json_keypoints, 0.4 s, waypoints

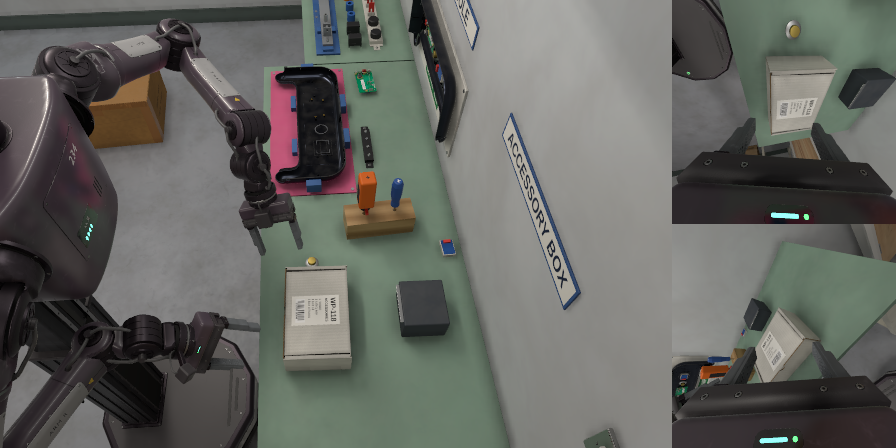R 348 -130 205, 80 9 -59, -44 -57 -69, 80. L 421 99 215, 22 -43 -87, 96 -4 26, 80. Base. Camera 504 -508 1189, 4 56 -83, 100 -7 0
{"right": {"points": [251.4, -141.3, 276.0, 370.0, -101.5, 240.2, 325.6, -158.4, 170.5]}, "left": {"points": [394.3, 151.0, 319.7, 469.0, 97.2, 228.0, 372.8, 101.1, 201.6]}, "base": [0.0, 0.0, 0.000]}

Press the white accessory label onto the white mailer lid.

{"right": {"points": [252.2, -141.6, 275.7, 370.8, -102.0, 239.8, 326.2, -158.9, 170.2]}, "left": {"points": [392.6, 158.2, 325.1, 466.5, 104.5, 232.7, 370.0, 108.3, 207.3]}, "base": [0.0, -0.1, 0.000]}
